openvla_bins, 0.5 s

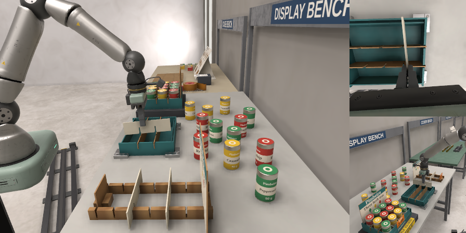R -120 22 880, 9 93 36, 2 36 -93, 2. Base. Camera 449, -5 -93 -36

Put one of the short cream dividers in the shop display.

129 126 138 130 139 132 0 128 128 128
